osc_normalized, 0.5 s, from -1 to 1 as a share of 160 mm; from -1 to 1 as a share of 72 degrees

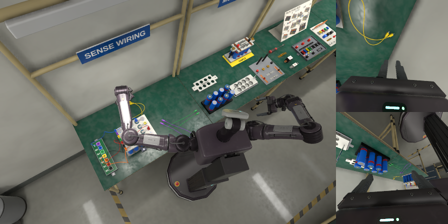R 268 -418 286, 23 63 -74, -94 34 0, 110. L 568 490 234, 44 -15 -88, 76 59 28, 21. Base. Camera -216 444 1560, 40 -14 -91, -20 -98 7

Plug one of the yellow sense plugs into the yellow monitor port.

[0.001, -0.002, -0.001, 0.000, 0.000, 0.000, -1.00, 0.184, 0.025, -0.250, -0.097, 0.101, 0.519, 0.61, 0.000, 0.000, 0.000]
